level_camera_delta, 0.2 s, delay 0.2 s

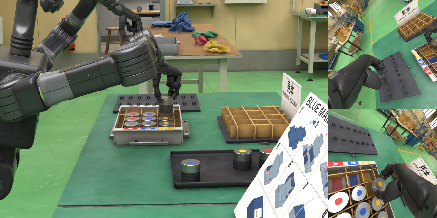R 0 386 1612, 1 100 2, 71 -2 71, 41, tips 15 19 124, 24 75 126, 6 75 125, -10 43 56, -22 42 51. L -126 229 1874, 0 100 0, -99 0 -17, 13, tips 15 -32 124, 23 -61 125, 6 -61 125, -10 -40 65, -21 -39 60. Base. Camera 486, 0 26 97, 100 2 0

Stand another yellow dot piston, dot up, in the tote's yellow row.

R499508498500500500485t501512498i499493499m500495499r500500500l501500500 L500500500t500499500i500500500m500500500r500500501l500500499 B500500500
